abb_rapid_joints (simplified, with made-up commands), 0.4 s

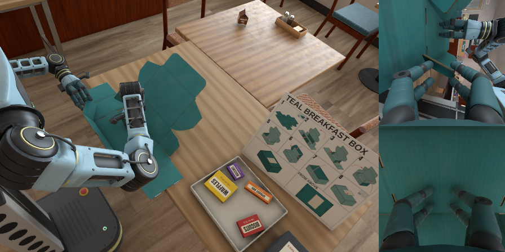R joints 44 17 -73 91 47 -91 -24, 405 -17 18, 0 0 -100, -1 100 0, 33, tips 19 -24 131, 19 25 131, -19 24 131, -19 -26 132. L joints -27 27 7 102 105 -82 79, 298 172 61, 10 -96 -26, 3 -25 97, 31, tips 18 23 132, 19 -23 132, -19 -23 131, -19 23 131. Torso joints 732. Base. Camera 122 -582 899, 44 41 -80, 78 -61 11
T_ROB_R: MoveAbsJ [44.5,16.9,-73.0,90.6,46.8,-90.6,-23.7], v10, fine, tool0;
T_ROB_R: g_MoveTo 33.5;
T_ROB_R: Set_thumb [18.6,-24.2,131.4];
T_ROB_R: Set_index [18.6,25.5,131.4];
T_ROB_R: Set_middle [-18.6,23.9,131.4];
T_ROB_R: Set_ring [-18.6,-26.0,131.6];
T_ROB_L: MoveAbsJ [-27.0,27.0,7.3,102.0,104.6,-81.8,78.8], v10, fine, tool0;
T_ROB_L: g_MoveTo 30.5;
T_ROB_L: Set_thumb [18.3,23.3,131.5];
T_ROB_L: Set_index [18.6,-23.4,131.5];
T_ROB_L: Set_middle [-18.6,-23.3,130.6];
T_ROB_L: Set_ring [-18.6,22.6,130.9];
Set_torso [731.8];
Set_base [0.0,0.0,0.0];

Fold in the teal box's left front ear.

T_ROB_R: MoveAbsJ [44.1,17.2,-73.2,90.2,46.6,-89.7,-24.2], v10, fine, tool0;
T_ROB_R: g_MoveTo 32.8;
T_ROB_R: Set_thumb [18.6,-27.9,132.4];
T_ROB_R: Set_index [18.6,21.0,131.3];
T_ROB_R: Set_middle [-18.6,23.1,131.3];
T_ROB_R: Set_ring [-18.6,-19.4,130.6];
T_ROB_L: MoveAbsJ [-17.5,22.7,-2.9,101.5,97.2,-74.9,85.9], v200, fine, tool0;
T_ROB_L: g_MoveTo 29.5;
T_ROB_L: Set_thumb [18.2,23.2,131.7];
T_ROB_L: Set_index [18.6,-22.9,130.8];
T_ROB_L: Set_middle [-18.6,-23.4,130.6];
T_ROB_L: Set_ring [-18.6,23.4,131.2];
